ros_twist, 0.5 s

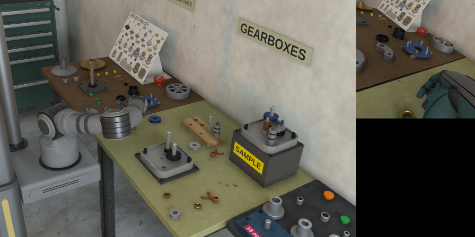R 425 136 28, -22 35 -91, 87 50 -2, 22, tips 14 15 90, 13 64 92, 5 37 62. Base. Camera -259 -1198 947, 49 71 -51, 84 -54 6

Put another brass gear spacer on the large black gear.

twist: {linear: {x: -0.003, y: 0.000, z: -0.053}, angular: {x: 0.00, y: 0.00, z: 0.00}}
gripper: {position: 0.022}
thumb: {thumb_x: 0.000, thumb_y: 0.000, thumb_z: 0.000}
index: {index_x: 0.000, index_y: 0.000, index_z: 0.000}
middle: {middle_x: 0.000, middle_y: 0.000, middle_z: 0.000}
cmd_vel: {linear: {x: 0.000, y: 0.000}, angular: {z: 0.000}}
